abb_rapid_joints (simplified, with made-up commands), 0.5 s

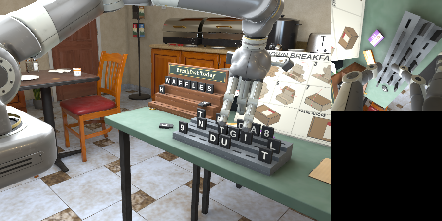R joints -16 61 -79 89 45 102 62, 645 -250 131, 24 16 -96, -93 -25 -28, 23, tips 0 -24 176, 30 125 157, 0 22 178, -30 125 157. Torso joints 653. Base. Camera -73 -571 340, 72 63 -29, 66 -75 1
MoveAbsJ [-15.6,61.0,-78.9,89.1,45.4,102.2,62.2], v10, fine, tool0;
g_MoveTo 22.6;
Set_thumb [0.0,-23.9,175.9];
Set_index [30.3,124.7,156.8];
Set_middle [0.0,22.0,178.4];
Set_ring [-30.3,125.1,156.5];
Set_torso [652.8];
Set_base [0.0,0.0,0.0];

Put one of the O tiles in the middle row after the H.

MoveAbsJ [-24.7,68.2,-88.0,98.7,58.0,95.2,77.8], v80, fine, tool0;
g_MoveTo 22.8;
Set_thumb [0.0,-23.5,175.8];
Set_index [30.3,124.3,157.2];
Set_middle [0.0,22.1,178.3];
Set_ring [-30.3,124.9,156.7];
